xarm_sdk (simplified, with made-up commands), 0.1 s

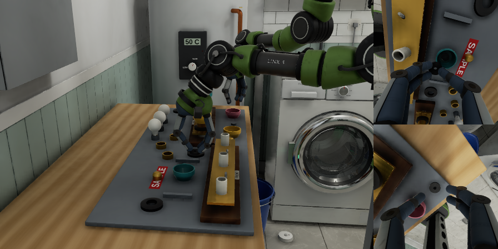R 373 -516 65, 0 0 -100, -65 -76 0, 40, tips 0 -29 145, 12 28 146, -12 28 146. L 470 82 100, 0 -1 -100, 99 13 0, 11, tips 0 13 145, 12 -15 147, -12 -15 147. Base. Camera 373 971 470, 12 -94 -33, -99 -13 -1
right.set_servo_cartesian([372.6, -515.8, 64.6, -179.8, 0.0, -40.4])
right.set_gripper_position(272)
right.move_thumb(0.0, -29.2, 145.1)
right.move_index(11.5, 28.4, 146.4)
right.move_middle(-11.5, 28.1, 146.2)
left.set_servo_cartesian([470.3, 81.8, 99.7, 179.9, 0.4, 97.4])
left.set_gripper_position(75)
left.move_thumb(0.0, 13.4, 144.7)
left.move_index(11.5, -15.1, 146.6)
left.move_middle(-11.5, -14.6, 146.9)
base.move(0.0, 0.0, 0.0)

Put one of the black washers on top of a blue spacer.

right.set_servo_cartesian([373.0, -516.1, 64.5, -179.8, 0.0, -40.4])
right.set_gripper_position(274)
right.move_thumb(0.0, -29.7, 145.1)
right.move_middle(-11.5, 28.2, 146.2)
left.set_servo_cartesian([423.8, 127.6, 113.3, 180.0, 0.4, 106.9])
left.set_gripper_position(0)
left.move_thumb(0.0, 3.8, 140.6)
left.move_index(11.5, -6.8, 143.8)
left.move_middle(-11.5, -5.3, 143.1)
base.move(-0.1, -0.1, 0.0)
